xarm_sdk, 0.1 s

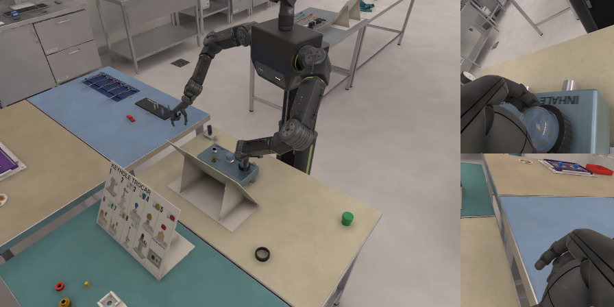R 439 -333 160, 22 41 -88, 88 -47 0, 32, tips 13 8 104, 13 70 105, 5 37 62, -8 34 55, -18 33 50. L 306 50 70, 2 1 -100, 57 82 2, 52, tips 14 -8 105, 19 -73 105, 5 -72 105, -8 -34 49, -18 -33 44. Base. Camera 1054 987 1154, -44 -62 -64, -81 59 -2
right.set_servo_cartesian([438.6, -333.4, 159.9, -180.0, -27.9, 62.0])
right.set_gripper_position(341)
right.move_thumb(13.1, 8.5, 104.3)
right.move_index(12.6, 70.0, 105.4)
right.move_middle(5.4, 36.8, 62.0)
right.move_ring(-8.1, 34.2, 55.2)
right.move_little(-18.3, 32.6, 49.7)
left.set_servo_cartesian([306.4, 50.2, 69.6, 179.1, 0.7, 145.2])
left.set_gripper_position(548)
left.move_thumb(13.9, -8.0, 104.8)
left.move_index(19.2, -73.0, 105.3)
left.move_middle(4.8, -72.3, 104.8)
left.move_ring(-8.0, -33.5, 48.6)
left.move_little(-17.8, -33.4, 43.6)
base.move(0.0, 0.0, 0.0)

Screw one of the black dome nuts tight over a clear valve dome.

right.set_servo_cartesian([439.5, -331.7, 160.3, -180.0, -27.8, 62.0])
right.move_thumb(13.1, 8.1, 104.4)
right.move_index(12.6, 70.6, 105.4)
right.move_middle(5.4, 36.8, 62.1)
right.move_ring(-8.2, 34.2, 55.3)
right.move_little(-18.1, 32.9, 49.2)
left.set_servo_cartesian([305.4, 49.4, 69.9, 179.8, 0.2, 111.7])
left.set_gripper_position(392)
left.move_thumb(14.3, -28.0, 101.7)
left.move_index(19.3, -60.8, 104.2)
left.move_middle(5.4, -60.6, 103.1)
left.move_ring(-8.0, -34.5, 47.9)
left.move_little(-17.4, -33.5, 43.5)
base.move(0.2, 0.1, 0.0)
